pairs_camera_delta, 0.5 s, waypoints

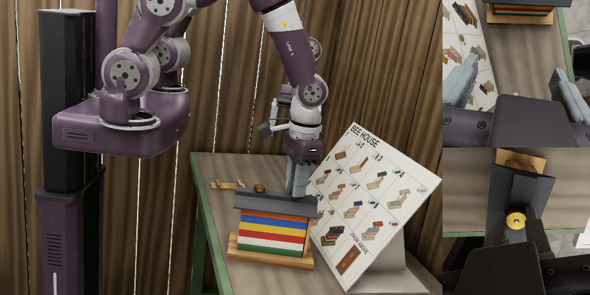R 166 91 999, -9 94 32, 29 33 -90, 25. L 180 -34 1141, -19 97 -16, -96 -16 21, 94. Base. Camera 555, 9 -95 -31

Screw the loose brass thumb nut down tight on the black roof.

R: position x=+0 y=+3 z=+1 rotation rx=-3.6 ry=+38.2 rz=+13.2 grip=-25 | L: position x=+0 y=+0 z=+0 grip=+1 | base forward=+0 left=+0 turn_left=+0.0
